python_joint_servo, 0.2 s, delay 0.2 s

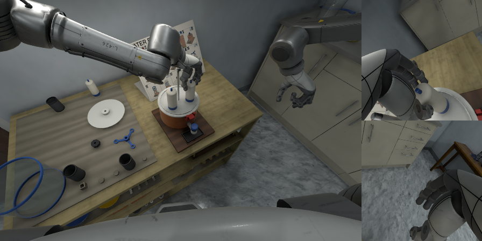R joints 90 79 -108 99 -94 96 -24, 490 -466 205, 0 0 -100, -51 -86 0, 42, tips 14 22 134, 26 79 135, 7 80 135, -11 44 71. L joints 96 37 -100 113 53 -42 70, 590 -95 232, -1 0 -100, -67 74 1, 37, tips 14 -23 134, 26 -77 135, 6 -76 135, -11 -44 69. Torso joints 777. Base. Head -6 55. Camera 127 -10 664, 56 -5 -83, -10 -100 0
right.servo_j([1.575, 1.375, -1.882, 1.735, -1.638, 1.681, -0.421])
right.gripper.move(0.042)
right.move_thumb(0.014, 0.022, 0.134)
right.move_index(0.026, 0.079, 0.135)
right.move_middle(0.007, 0.080, 0.135)
right.move_ring(-0.011, 0.044, 0.071)
left.servo_j([1.682, 0.639, -1.748, 1.971, 0.920, -0.737, 1.216])
left.gripper.move(0.037)
left.move_thumb(0.014, -0.023, 0.134)
left.move_index(0.026, -0.077, 0.135)
left.move_middle(0.006, -0.076, 0.135)
left.move_ring(-0.011, -0.044, 0.069)
torso.move(0.777)
base.move(0.000, 0.000, 0.000)
head.move(-0.100, 0.969)

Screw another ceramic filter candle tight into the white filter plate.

right.servo_j([1.574, 1.374, -1.882, 1.734, -1.638, 1.679, -0.421])
right.move_thumb(0.014, 0.021, 0.134)
right.move_middle(0.006, 0.080, 0.135)
left.servo_j([1.680, 0.462, -1.671, 1.969, 0.935, -1.399, 2.043])
left.gripper.move(0.032)
left.move_thumb(0.015, -0.028, 0.134)
left.move_index(0.026, -0.075, 0.135)
left.move_middle(0.006, -0.073, 0.135)
left.move_ring(-0.011, -0.044, 0.071)
torso.move(0.778)
head.move(-0.100, 0.967)
